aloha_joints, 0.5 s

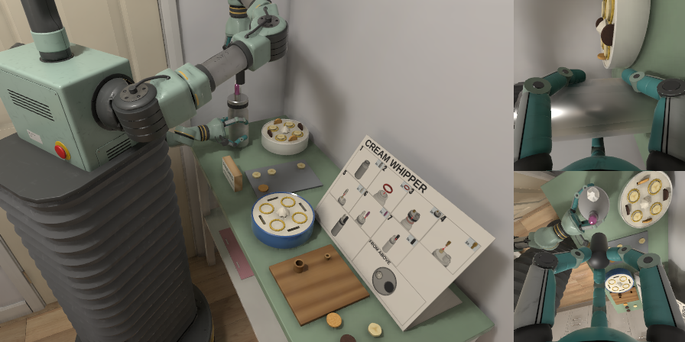R joints 103 21 -83 75 -129 130 -84, 565 -115 359, 1 0 -100, 5 -100 0, 24, tips 0 -21 145, 17 10 145, -18 10 145. L joints 22 4 -48 85 -31 -25 93, 598 -98 88, 86 -49 -10, -33 -40 -86, 77, tips 0 42 145, 30 -12 144, -55 -36 146. Torso joints 469. Base. Camera -393 -762 813, 67 40 -62, 52 -85 1
[0.379, 0.068, -0.840, 1.476, -0.545, -0.432, 1.620, 0.54, 0.000, 0.042, 0.145, 0.030, -0.012, 0.144, -0.055, -0.036, 0.146, 1.795, 0.370, -1.452, 1.314, -2.245, 2.272, -1.466, 0.17, 0.000, -0.021, 0.145, 0.017, 0.010, 0.145, -0.018, 0.010, 0.145, 0.469, 0.000, 0.000, 0.000]

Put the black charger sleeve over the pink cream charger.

[0.376, 0.067, -0.837, 1.476, -0.554, -0.428, 1.620, 0.44, -0.001, 0.031, 0.143, 0.002, -0.015, 0.135, -0.008, -0.009, 0.137, 1.796, 0.257, -1.484, 1.149, -2.235, 2.243, -1.531, 0.07, 0.000, -0.004, 0.137, -0.005, -0.002, 0.132, 0.003, -0.003, 0.132, 0.469, 0.000, 0.000, 0.000]
